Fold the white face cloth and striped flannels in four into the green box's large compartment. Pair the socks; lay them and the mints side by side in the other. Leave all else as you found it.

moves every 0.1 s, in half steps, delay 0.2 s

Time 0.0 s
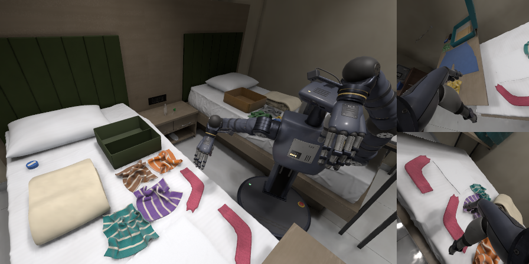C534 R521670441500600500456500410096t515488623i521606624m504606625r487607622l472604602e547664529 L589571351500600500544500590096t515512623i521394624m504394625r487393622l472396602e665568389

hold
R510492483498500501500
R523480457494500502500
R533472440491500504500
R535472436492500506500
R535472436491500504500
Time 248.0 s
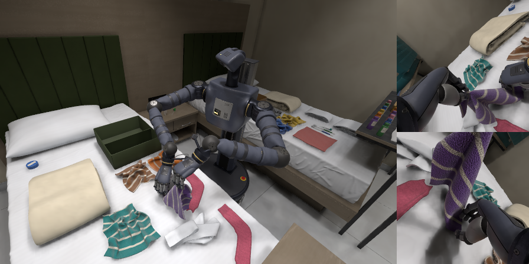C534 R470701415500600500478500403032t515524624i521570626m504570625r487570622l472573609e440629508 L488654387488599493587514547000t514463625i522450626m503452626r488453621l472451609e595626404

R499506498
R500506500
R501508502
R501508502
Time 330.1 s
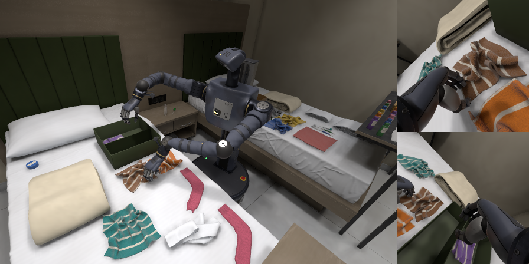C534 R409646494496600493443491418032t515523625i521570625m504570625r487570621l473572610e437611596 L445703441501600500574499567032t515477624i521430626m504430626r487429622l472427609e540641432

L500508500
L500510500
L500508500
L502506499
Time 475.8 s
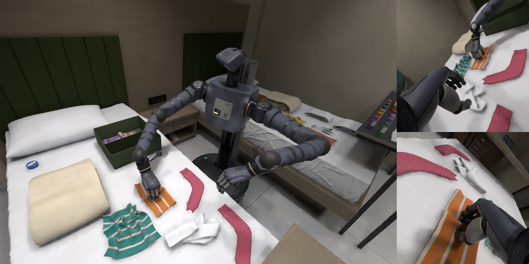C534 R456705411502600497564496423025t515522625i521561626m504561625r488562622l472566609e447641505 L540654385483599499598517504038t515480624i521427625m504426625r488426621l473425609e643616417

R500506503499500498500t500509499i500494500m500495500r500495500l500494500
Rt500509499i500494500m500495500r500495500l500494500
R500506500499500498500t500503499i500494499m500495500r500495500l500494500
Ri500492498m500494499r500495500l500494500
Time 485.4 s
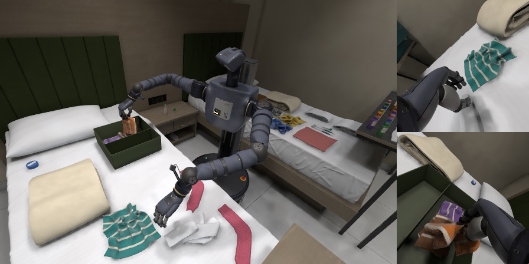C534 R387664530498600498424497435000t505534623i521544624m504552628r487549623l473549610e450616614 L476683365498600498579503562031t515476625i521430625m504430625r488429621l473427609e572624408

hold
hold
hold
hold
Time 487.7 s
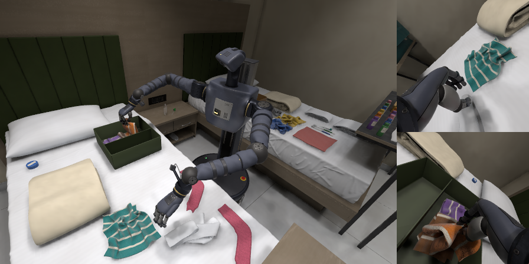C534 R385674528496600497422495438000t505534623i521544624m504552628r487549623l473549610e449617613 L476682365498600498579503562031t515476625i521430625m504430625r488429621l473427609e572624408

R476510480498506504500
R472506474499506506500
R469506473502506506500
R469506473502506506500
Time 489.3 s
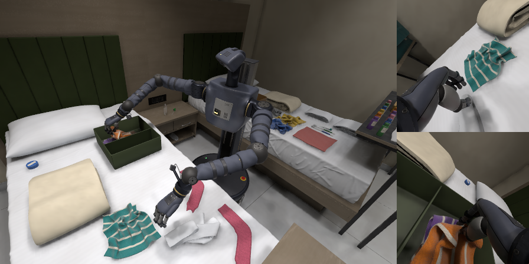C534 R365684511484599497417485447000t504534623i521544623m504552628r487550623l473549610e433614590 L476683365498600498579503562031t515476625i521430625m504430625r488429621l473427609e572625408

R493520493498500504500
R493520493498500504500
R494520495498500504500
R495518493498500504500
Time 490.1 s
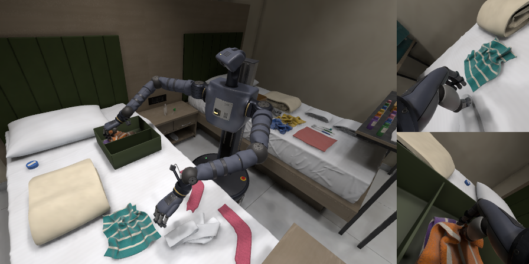C534 R361692508479598495417480448000t504534623i521544623m504553628r487550623l473549610e431616585 L476683365498600498579503562031t515476625i521430625m504430625r488429621l473427609e572625408

R498500497497500502500t515538482i498485492m501485491r500499499l499502500
R497500492495502506500t513521493i499500499m500499496r500508500l498508501
R497498492493502507500t511498500i500517502m499511497r500515499l499519500
R497498492493502507500t510489501i501524501m497514498r500517499l500520500
R495500493496502508500t512485502i500523500m498513498r501512499l501513499
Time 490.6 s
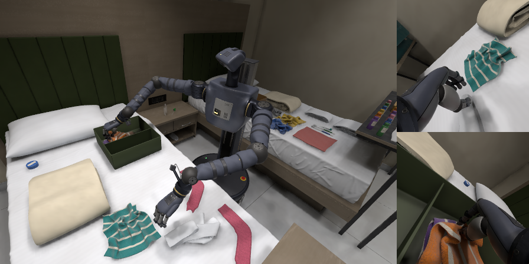C534 R361692507477597493417477449000t505536623i520545624m508555628r487551623l472552610e431617585 L476683365498600498579503562031t515476625i521430625m504430625r488429621l473427609e572625408

R495498493496502508500t506487501i500516499m499508499r501507499l501506499
R495498493493502507500t501495501i500505501m500502500
R495498493493502507500t499500500i500499501
R498494497496500505500t498502500
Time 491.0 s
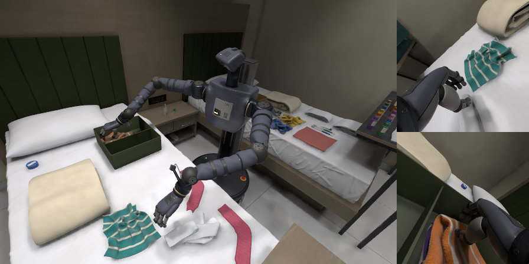C534 R360691506472596490418471451029t516525624i521569625m504569625r487568622l472570610e431618585 L476683365498600498579503562031t515476625i521430625m504430625r488429621l473427609e572625408

R499488498
R497486500498498501500i500499500
R499486498497498502500
R497488500497498502500
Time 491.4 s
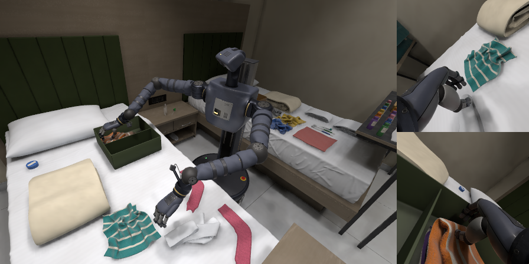C534 R359690505468594487419466452031t515524624i521570625m504569626r488570621l472572609e431618585 L476683365498600498579503562031t515476625i521430625m504430625r488429621l473427609e572625408

R500488500498496501500
R499486498498496501500
R499484498498496501500
R498478501499496498500
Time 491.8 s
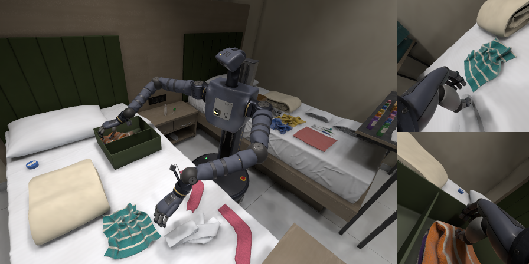C534 R358688504467593485420464452031t515524624i521570625m504569626r488570621l472572609e432618587 L476683365498600498579503562031t515476625i521430625m504430625r488429621l473427609e572625408

R500470503499492496500
R501464504500490493500
R499464506501492492500
R499464506503492493500
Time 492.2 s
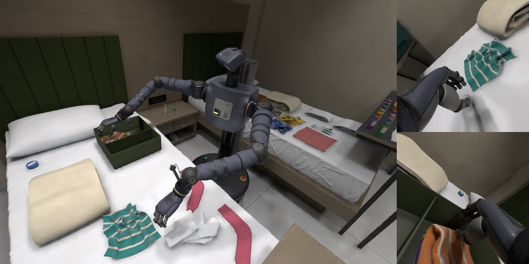C534 R358683504468593483422464449031t515524624i521570625m504569626r488570621l472572609e432616588 L476683365498600498579503562031t515476625i521430625m504430625r488429621l473427609e572625408

R500464507503492493500
R512460506504494492500
R526456506506496491500
R535454507507496490500
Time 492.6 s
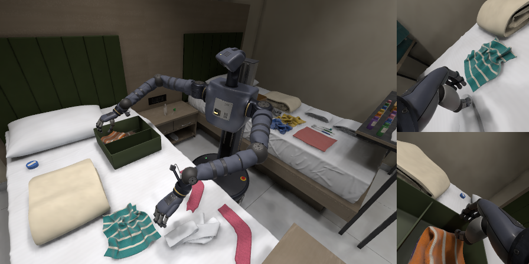C534 R358676505474595482424468444031t515524624i521570625m504569626r488570621l472572609e434614591 L476683365498600498579503562031t515476625i521430625m504430625r488429621l473427609e572625408

R533454509509496489500
R532454507509496489500
R532454507509496489500
R533452509509496489500
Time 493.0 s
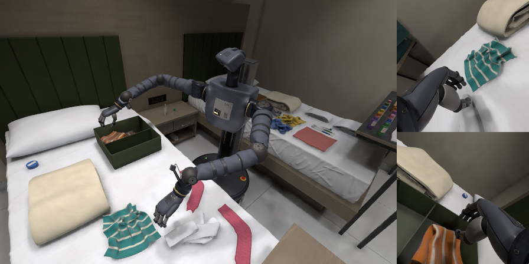C534 R365665507483598486424478440031t515524624i521570625m504569626r488570621l472572609e436613595 L476682365498600498579503562031t515476625i521430625m504430625r488429621l473427609e572625408

R530456508509496489500
R518472505
hold
R500500500
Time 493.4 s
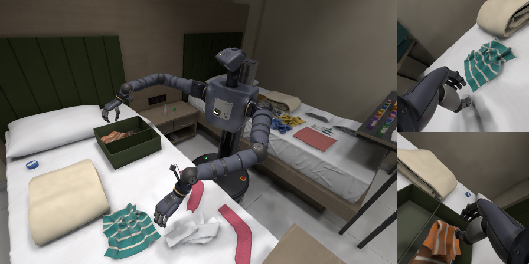C534 R371656509490599492424487437031t515524624i521570625m504569626r488570621l472572609e437612597 L476683365498600498579503562031t515476625i521430625m504430625r488429621l473427609e572625408

hold
R500502500t500504500i500495500m500495500r500497500l500496500
R501516504r500496500l500495500
R500532510t500504500i500494500m500494500r500496500l500495500
R500538514t500504500i500494500m500494500r500496500l500495500
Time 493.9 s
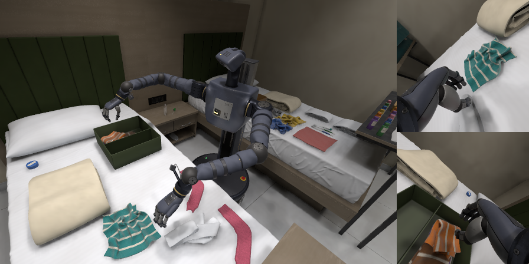C534 R373654509492599493424489436029t515525624i521569626m504568626r488569621l472571609e437612597 L476683365498600498579503562031t515476625i521430625m504430625r488429621l473427609e572625408

R502538513498500501500t500504500i500494500m500494500r500496500l500495500
R501538512t500504500i500494500m500494500r500496500l500495500
R499538513498500501500t500504500i500494500m500494500r500496500l500495500
R499538513t500504500i500494500m500494500r500496500l500495500
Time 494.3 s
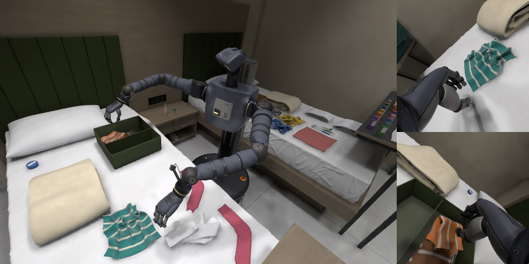C534 R373660512492599493424489436018t515529624i521562626m504562626r488565621l472565609e438613599 L476683365498600498579503562031t515476625i521430625m504430625r488429621l473427609e572625408

R501538512498500501500t499504500i500494499m500494499r500496500l501495500
R501536512t499504500i500495499m500495499r500496500l501495500
R500538514498500501500t500504500i500497500m500497500r500496500l500495500
R500538514t500504500r500496500
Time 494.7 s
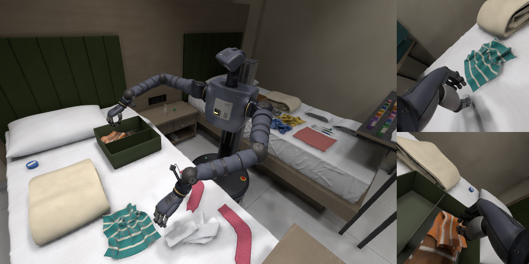C534 R373669514491599492424488436005t516534624i521555626m504554626r488560621l472558609e439614601 L476683365498600498579503562031t515476625i521430625m504430625r488429621l473427609e572625408

R501534512t500505500r500496500
R500522507t500505500r500496500
Rt500504499i500497499m500499499r500497500
Rt502515494i499491496m500496498
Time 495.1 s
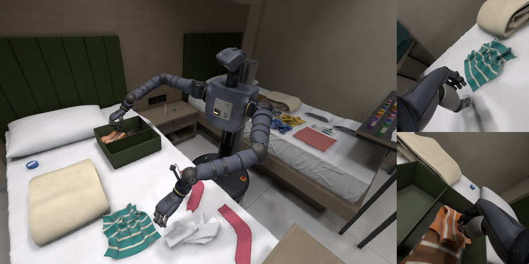C534 R373677517490599491424487436000t515539624i521551626m504550626r488555621l472553609e440614602 L476683365498600498579503562031t515476625i521430625m504430625r488429621l473427609e572625408

Rt502518492i499489495m500495497
Rt502512495i499492497m500497498
R500500500t501501500i500497499m501500500
R502508499t501500500i500497499m501500500
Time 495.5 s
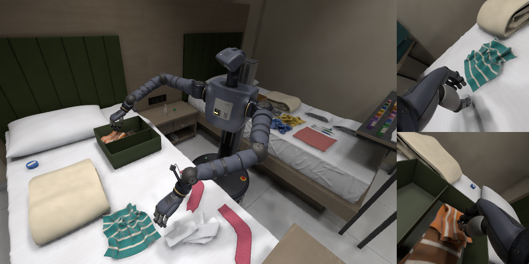C534 R373679518490599491424487436000t515543624i521551626m504549625r488551621l472553609e440614602 L476683365498600498579503562031t515476625i521430625m504430625r488429621l473427609e572625408

R503518500502500499500i500497499
R503522500503498498500m500499500
R503522500
R504520499503498498500
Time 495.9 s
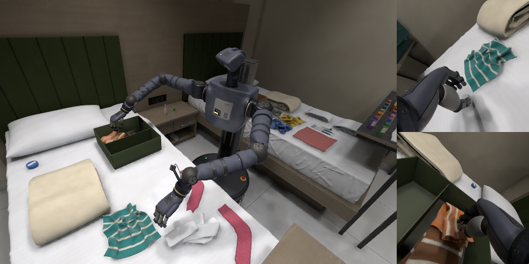C534 R373682518491599492424488436000t515541624i521551626m505550625r488551621l472553609e439615601 L476683365498600498579503562031t515476625i521430625m504430625r488429621l473427609e572625408

R506522501
R506522501502498496500
R504522502502498496500
R503520500t501509496i499492497m500496498r500496500l501496500
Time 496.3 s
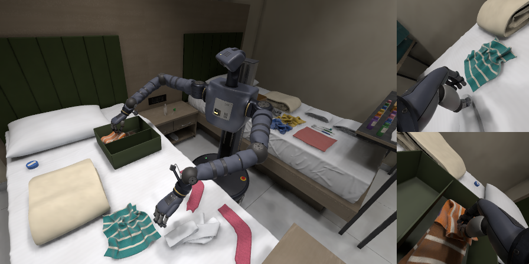C534 R374687518493600494425490435000t515541624i521551626m505549625r488551621l472553609e439615600 L476683365498600498579503562031t515476625i521430625m504430625r488429621l473427609e572625408

R503520500502498499500t503525489i498483493m500492496
R503512500t506537479i497476488m501489494
Rt506537478i497476488m501489494l500499500
Rt507534479
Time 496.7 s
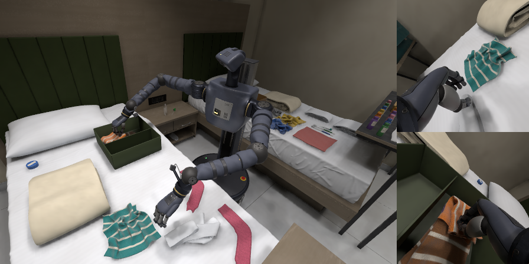C534 R375691518495600495426493433000t514544623i521550626m504548624r488548621l473549609e438615598 L476683365498600498579503562031t515476625i521430625m504430625r488429621l473427609e572625408

hold
Rt507532480i496477488
hold
Rt507533480i496477487m502489494
hold
R502500496502502499500m502488494
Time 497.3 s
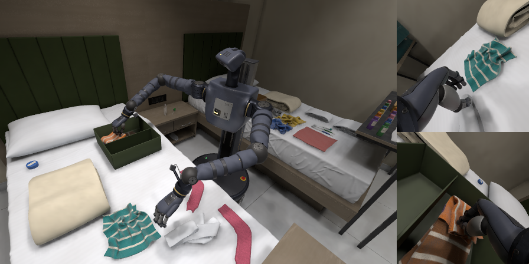C534 R375691518495600495426493433000t513548622i522548625m503547624r488547621l472549609e438615598 L476683365498600498579503562031t515476625i521430625m504430625r488429621l473427609e572625408

R504500492502506499500
R507500490500510500500
R509500489500512500500
R509500489500512500500
